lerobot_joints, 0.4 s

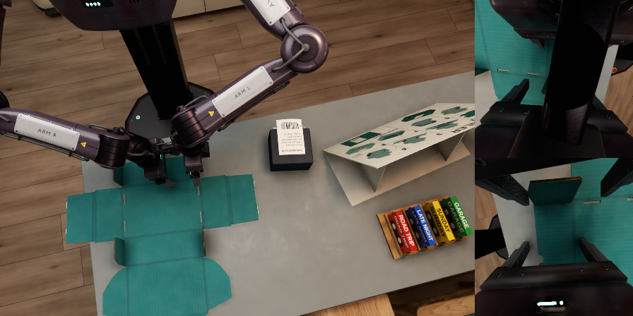R joints 58 21 -94 88 -57 -21 57, 384 30 17, -2 27 -96, 100 1 -1, 100. L joints 70 36 -102 104 -66 -26 64, 402 113 57, 10 -3 -99, -99 1 -10, 100. Torso joints 821. Base. Camera 741 189 1075, -32 4 -95, 13 99 0
{"right_j1.pos": 57.9, "right_j2.pos": 20.9, "right_j3.pos": -94.2, "right_j4.pos": 88.2, "right_j5.pos": -57.5, "right_j6.pos": -20.7, "right_j7.pos": 57.1, "right_grip.pos": 91, "left_j1.pos": 69.9, "left_j2.pos": 36.1, "left_j3.pos": -101.8, "left_j4.pos": 104.0, "left_j5.pos": -66.2, "left_j6.pos": -26.1, "left_j7.pos": 63.7, "left_grip.pos": 91, "t1.pos": 821.4, "forward.pos": 0.0, "left.pos": 0.0, "turn_left.pos": 0.0}

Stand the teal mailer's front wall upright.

{"right_j1.pos": 57.3, "right_j2.pos": 20.0, "right_j3.pos": -94.5, "right_j4.pos": 85.4, "right_j5.pos": -58.3, "right_j6.pos": -18.4, "right_j7.pos": 56.5, "right_grip.pos": 91, "left_j1.pos": 72.3, "left_j2.pos": 35.0, "left_j3.pos": -99.7, "left_j4.pos": 100.9, "left_j5.pos": -68.9, "left_j6.pos": -22.1, "left_j7.pos": 62.5, "left_grip.pos": 91, "t1.pos": 820.1, "forward.pos": -0.1, "left.pos": 0.0, "turn_left.pos": 0.0}
